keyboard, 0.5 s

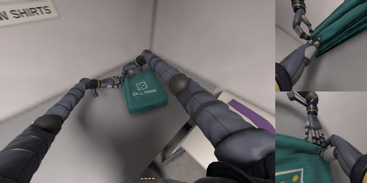R -72 510 588, -12 99 2, -97 -12 19, 0, tips 16 46 121, 18 62 125, 4 60 125, -13 56 122, -28 58 109. L -174 591 544, 29 92 26, -81 38 -45, 29, tips 56 -104 74, 26 -142 97, 4 -153 102, -17 -145 97, -40 -123 85. Base. Head -9 49. Camera 612, 0 75 66, 100 0 0

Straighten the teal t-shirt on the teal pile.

R> a6 r18 s3 e1 thumb 1 2 0 middle -1 -1 -1 ring 0 -1 0 little 0 -1 0 L> z2 index 1 -2 -1
